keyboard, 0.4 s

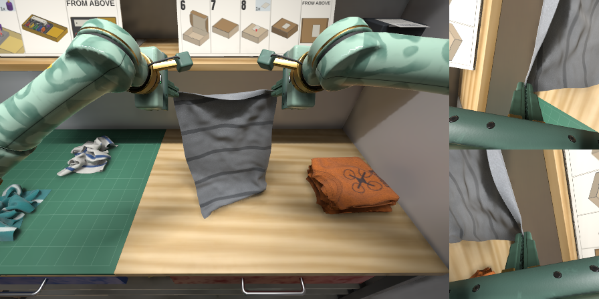R 129 214 442, -17 61 77, 1 -78 62, 2. L -127 216 441, 18 61 77, -1 78 -62, 2. Base. Head 0 43. Camera 1367, 0 68 73, 100 0 0

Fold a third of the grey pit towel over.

R> r10 w24 i2 L> r11 w24 i2
